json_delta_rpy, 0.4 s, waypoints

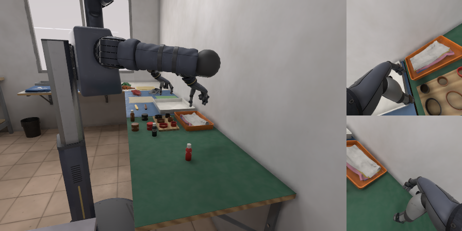R 545 -141 247, 2 0 -100, 100 -9 2, 75, tips 15 1 125, 23 91 125, 6 90 125, -10 40 66, -21 39 60. L 584 304 221, 3 -3 -100, -98 19 -4, 73, tips 15 -6 126, 23 -94 126, 6 -93 126, -10 -40 65, -21 -39 59. Base. Camera -120 -930 522, 51 80 -33, 85 -53 3

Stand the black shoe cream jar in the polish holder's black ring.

{"right": {"position": {"x": -47.5, "y": -49.4, "z": -15.2}, "rotation": {"roll": -0.5, "pitch": 0.9, "yaw": -0.8}, "grip": 0.68, "thumb": {"thumb_x": 0.0, "thumb_y": 5.6, "thumb_z": 0.0}, "index": {"index_x": 0.0, "index_y": -5.7, "index_z": 0.0}, "middle": {"middle_x": 0.0, "middle_y": -4.3, "middle_z": 0.0}, "ring": {"ring_x": -0.1, "ring_y": -0.3, "ring_z": 0.5}, "little": {"little_x": 0.0, "little_y": 0.2, "little_z": -0.3}}, "left": {"position": {"x": -55.6, "y": 20.9, "z": -23.5}, "rotation": {"roll": 0.5, "pitch": 1.2, "yaw": 2.4}, "grip": 0.79, "thumb": {"thumb_x": 0.1, "thumb_y": 0.6, "thumb_z": -1.3}, "index": {"index_x": 0.4, "index_y": 0.7, "index_z": -0.7}, "middle": {"middle_x": 0.0, "middle_y": 5.4, "middle_z": -0.5}, "ring": {"ring_x": 0.0, "ring_y": 0.0, "ring_z": 0.1}, "little": {"little_x": 0.4, "little_y": 0.0, "little_z": -0.1}}}
